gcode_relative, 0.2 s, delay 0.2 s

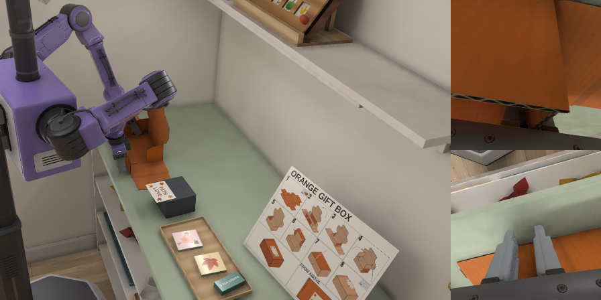R 344 29 834, 15 4 -99, 25 96 7, 24. L 531 254 820, 44 -12 -89, 26 97 -1, 7. Base. Camera -310 -1351 1874, 54 65 -53, 80 -59 9

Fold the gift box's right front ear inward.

T1 G91 G1 X16.7 Y-2.0 Z-6.4 A0.6 B-0.2 C0.6 S0.0
T2 G91 G1 X0.0 Y0.0 Z0.0 A0.0 B0.0 C0.0 S0.0
